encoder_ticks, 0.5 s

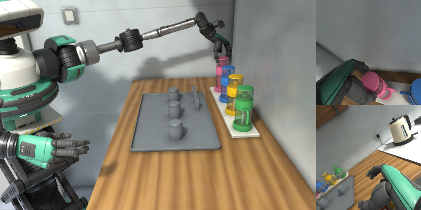R joints 83 68 -82 125 -116 13 -86, 494 -33 151, -3 94 -34, 100 3 0, 69, tips 15 5 124, 23 89 125, 6 89 125, -10 40 66, -21 39 60. L joints 121 76 -95 37 63 -70 41, 448 816 178, 13 -3 -99, -22 -97 0, 50, tips 14 -14 124, 24 -80 125, 6 -79 125, -10 -43 56, -22 -41 51. Torso joints 199. Base. Camera 1083 -321 516, -63 66 -41, 74 67 -5
2990,2827,1114,3474,728,2196,1071,69,15,5,124,23,89,125,6,89,125,-10,40,66,-21,39,60,3430,2908,970,2473,2765,1250,2514,50,14,-14,124,24,-80,125,6,-79,125,-10,-43,56,-22,-41,51,199,0,0,2048

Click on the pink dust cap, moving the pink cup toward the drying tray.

2990,2827,1114,3474,728,2196,1071,69,15,4,124,23,89,125,6,89,125,-10,40,66,-21,39,60,3414,2919,969,2489,2771,1260,2525,53,14,-12,124,24,-82,126,6,-81,125,-10,-42,56,-21,-41,52,199,0,0,2048
